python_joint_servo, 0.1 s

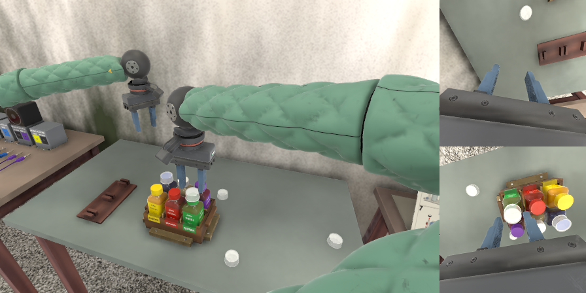R joints -32 126 46 130 118 -77 60, 550 -258 177, 0 0 -100, 0 100 0, 40. L joints 103 28 -84 95 -78 100 -49, 767 11 207, 0 0 -100, -88 47 0, 50. Torso joints 459. Camera 135 -451 556, 83 24 -50, 29 -96 2
right.servo_j([-0.552, 2.195, 0.806, 2.276, 2.064, -1.348, 1.055])
right.gripper.move(0.040)
left.servo_j([1.794, 0.481, -1.468, 1.666, -1.356, 1.749, -0.848])
left.gripper.move(0.050)
torso.move(0.459)

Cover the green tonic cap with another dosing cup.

right.servo_j([-0.552, 2.194, 0.805, 2.277, 2.064, -1.348, 1.055])
right.gripper.move(0.018)
